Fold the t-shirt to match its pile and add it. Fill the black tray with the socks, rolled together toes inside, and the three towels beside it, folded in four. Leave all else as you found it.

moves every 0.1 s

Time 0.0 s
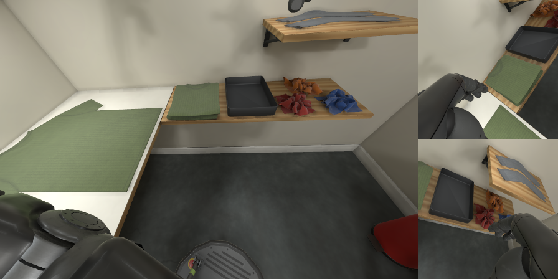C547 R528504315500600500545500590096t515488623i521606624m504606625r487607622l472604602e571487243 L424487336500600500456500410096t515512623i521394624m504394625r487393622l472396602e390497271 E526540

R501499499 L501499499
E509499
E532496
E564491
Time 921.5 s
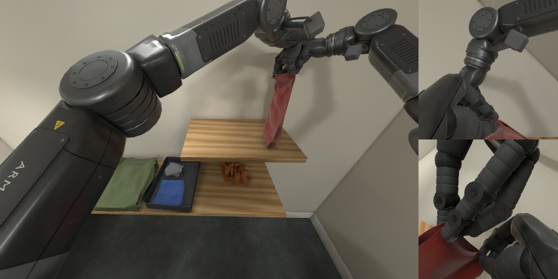C535 R563524389467582548421448534000t517545623i521558626m504553625r487549621l472551609e602532292 L563519364535586536421548462000t513460624i520450626m504450625r488453622l473451610e465517300 E500535

hold
hold
hold
L498498498
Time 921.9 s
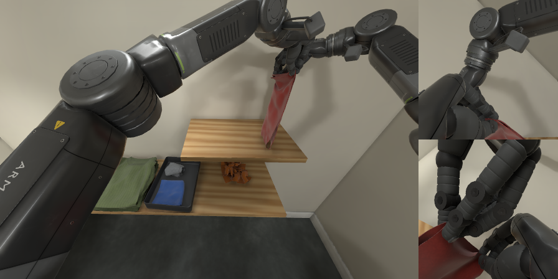C535 R563524389467581548422448534000t517545623i521558626m504553625r487549621l472551609e602532292 L563519364535586536421548462000t513460624i520450626m504450625r488453622l473451610e465517300 E500535

hold
hold
hold
hold
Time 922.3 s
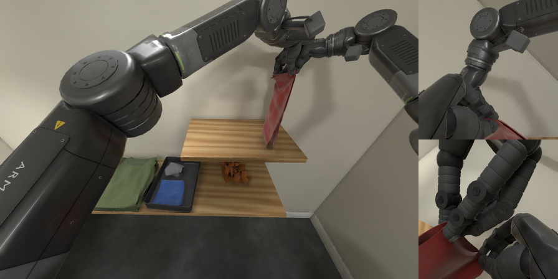C535 R563524389467581548422448534000t517545623i521558626m504553625r487549621l472551609e602532292 L563518364535586536421548462000t513460624i520450626m504450625r488453622l473451610e465517300 E500535

hold
hold
hold
hold
R495502499 L494498499501500499500
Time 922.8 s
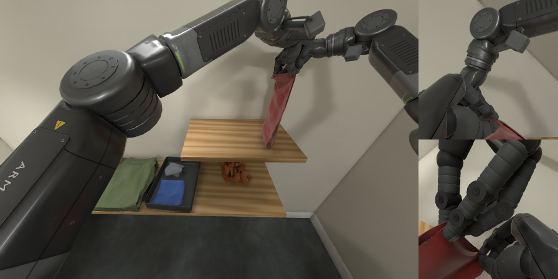C535 R563524389467581548422448534000t517545623i521558626m504553625r487549621l472551609e602532292 L563518364535586536421548462000t513460624i520450626m504450625r488453622l473451610e465517300 E500535

R491506499500499499500 L490498500
R486511499499499499500 L484503500
R483513499498498498500 L482509499500500501500
R482515499498498498500 L480514498
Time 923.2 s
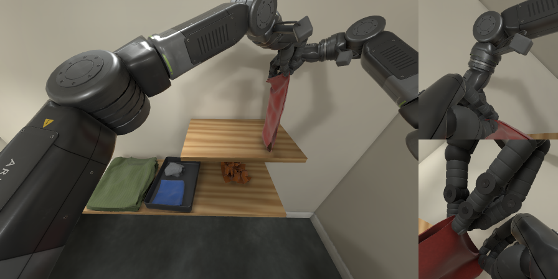C535 R559529389468582546420450534000t517545623i521558626m504553625r487549621l472551609e602534293 L558520365536586537421549462000t513460624i520450626m504450625r488453622l473451610e458517302 E500535

R481514499498498498500 L481515498499500501500
R480513498498499498500 L480515498
R479512498499498498500 L480513498499500501500e479501503
R480511498499498498500 L479512498499499501500
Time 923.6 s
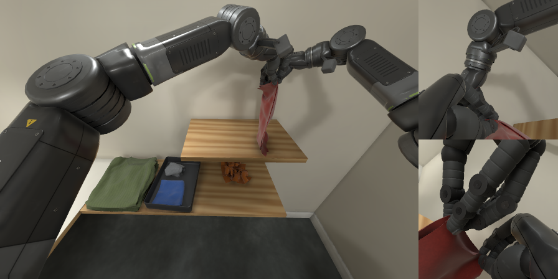C535 R553534389469584544419453534000t517545623i521558626m504553625r487549621l472551609e602536294 L552526365535587536421548462000t513460624i520450626m504450625r488453622l473451610e448519304 E500535

R479510498499498498500 L478511497499499501500
R479510498499499498500 L478511497499500501500
R479511498499499498500 L478511498498500501500
R480511498499499498500e495499504 L479511498
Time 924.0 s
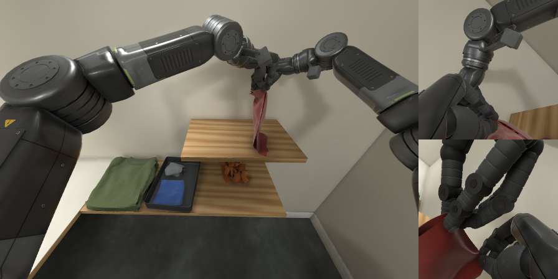C535 R545539389470586542417455532000t517545623i521558626m504553625r487549621l472551609e600537295 L544531365533587535420546461000t513460624i520450626m504450625r488453622l473451610e439519305 E500535

R480512498498498497500 L479512498499500501500
R480512498 L479513498499500501500
R480512497499499497500 L480513497
R481513497499499497500 L480513497499499501500
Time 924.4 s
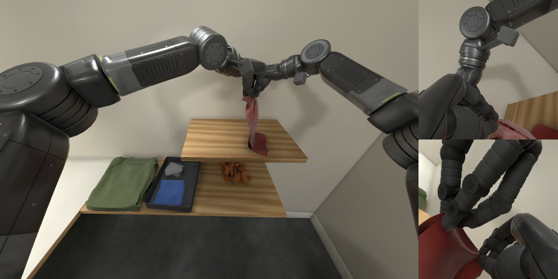C535 R537545389473588539414459532000t517545623i521558626m504553625r487549621l472551609e598537297 L535537364532588534420544460000t513460624i520450626m504450625r488453622l473451610e431522305 E500535

R481513497499498498500 L481514497
R481514498499498498500 L481514497499500501500e484504499
R482513498499499498500 L481515497498500501500
R482514497498499497500 L481514497
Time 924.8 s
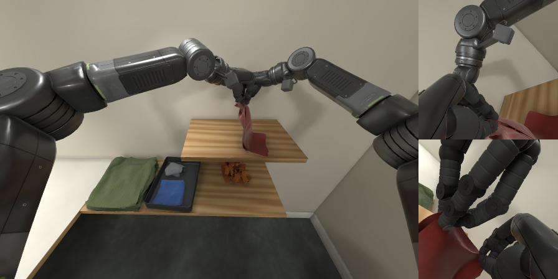C535 R531550388474589537413462530000t517545623i521558626m504553625r487549621l472551609e596538299 L529542364531589533420543459000t513460624i520450626m504450625r488453622l473451610e424523304 E500535

R482514497498499497500 L481515496499500501500
R482514497499498497500 L481515496499500501500
R483514497499498497500 L481515497
R483514497499499497500e491500505 L482515497
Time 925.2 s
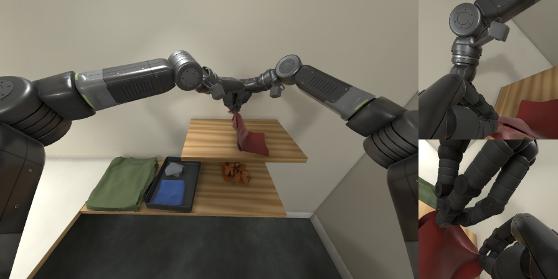C535 R524557388477591535410467529000t517545623i521558626m504553625r487549621l472551609e593540301 L521549363530590531419541458000t513460624i520450626m504450625r488453622l473451610e417526304 E500535

R483514497498499497500e490499505 L483515497
R484514497498499497500e490501505 L483516496499500500500
R485515496499498497500e490503507 L483516496
R486514497499498497500 L485515497
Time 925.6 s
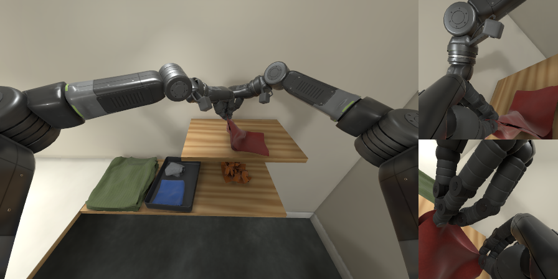C535 R518563387481593532409471528000t517545623i521558626m504553625r487549621l472551609e590540303 L515556362530590531419541458000t513460624i520450626m504450625r488453622l473451610e411530303 E500535

R489511497 L488512497
R491508497499499498500 L491509497
R494506497 L493507498
hold
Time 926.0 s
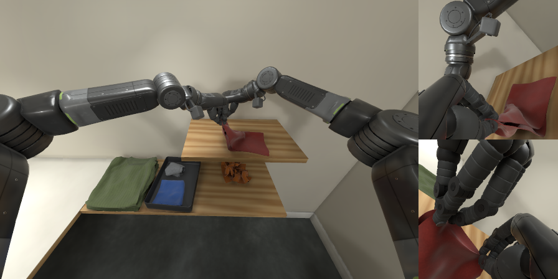C535 R514567386483594530407474527000t517545623i521558626m504553625r487549621l472551609e588541304 L511560362530590531419541458000t513460624i520450626m504450625r488453622l473451610e407532302 E500535

hold
R500499499
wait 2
L499499498500500499500
hold
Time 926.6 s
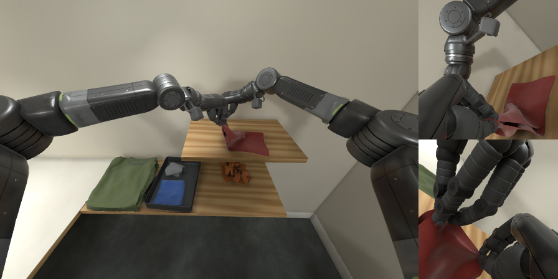C535 R514568386483594530407474527000t517545623i521558626m504553625r487549621l472551609e588541304 L510561362530590530419541458000t513460624i520450626m504450625r488453622l473451610e406533302 E500535

R500499498
L500498499
hold
hold
hold
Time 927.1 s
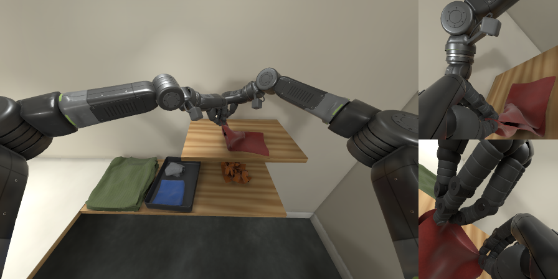C535 R514568386483594530407474527000t517545623i521558626m504553625r487549621l472551609e588541304 L510561362531590530420542457000t513460624i520450626m504450625r488453622l473451610e406533302 E500535

R505497499500500501500 L505499498499501501500e507496502
R511496499499500502500 L511499498498501502500
R518496499499500503500 L519499499498501503500
R522496499499499503500 L523500499497501504500
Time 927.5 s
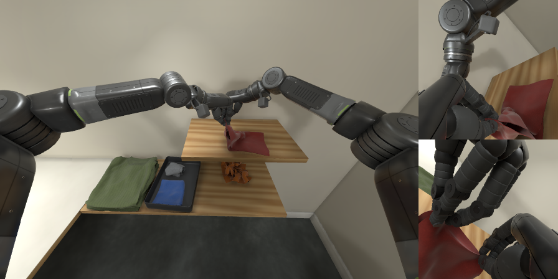C535 R519567386480593529408472527000t517545623i521558626m504553625r487549621l472551609e590542303 L516561362529592528418538458000t513460624i520450626m504450625r488453622l473451610e411531303 E500535

R523497500499499503500 L525501499497501504500
R523498499499499503500 L525501499497501504500
R521500498499499504500e511505495 L524502499497501504500
R521502498 L523503498497501505500
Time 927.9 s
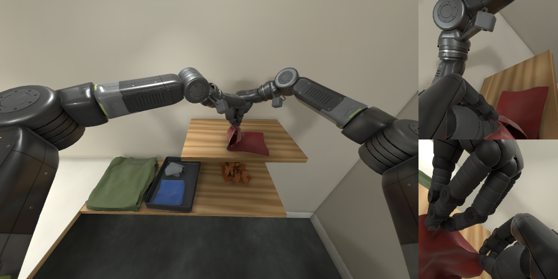C535 R528567386475593528409468527000t517545623i521558626m504553625r487549621l472551609e594544301 L525562361523595523415531457000t513460624i520450626m504450625r488453622l473451610e421530306 E500535

R520504498500500503500 L523504497497501505500
R520505497500500503500 L523506497497501504500
R520506496499500503500 L523507497497502504500e529500505
R519507497499499503500 L522508497497502504500
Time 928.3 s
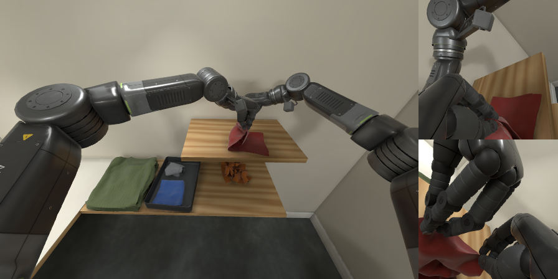C535 R535569386472592528410465527000t517545623i521558626m504553625r487549621l472551609e599548298 L533565361518597518413525458000t513460624i520450626m504450625r488453622l473451610e432530309 E500535

R518508497 L520508497497501505500
R517508497500499502500 L520510497497501505500
R517509497499499502500 L519511497497502504500
R517511498499499502500 L519513497497502504500
